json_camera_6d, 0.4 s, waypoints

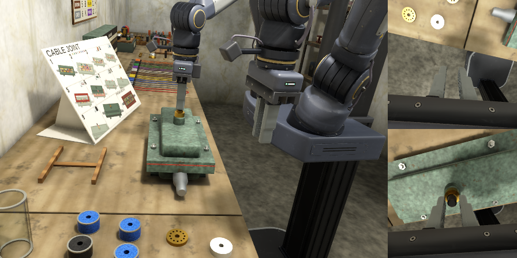R -36 -70 855, -10 92 38, 4 -38 93, 22. L 124 7 567, -9 92 38, -24 -39 89, 18. Base. Camera 427, 9 -92 -38
{"right": {"position": [-0.036, -0.070, 0.855], "rotation": [-0.994, -0.107, 0.002, 0.043, -0.376, 0.926], "gripper": 0.022}, "left": {"position": [0.124, 0.007, 0.567], "rotation": [-0.968, 0.008, -0.253, -0.235, -0.392, 0.889], "gripper": 0.018}, "base": [0.000, 0.000, 0.000]}

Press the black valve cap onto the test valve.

{"right": {"position": [-0.025, -0.123, 0.844], "rotation": [-0.994, -0.109, 0.010, 0.051, -0.378, 0.925], "gripper": 0.062}, "left": {"position": [0.123, 0.007, 0.567], "rotation": [-0.968, 0.008, -0.253, -0.235, -0.391, 0.890], "gripper": 0.018}, "base": [0.000, 0.000, 0.000]}
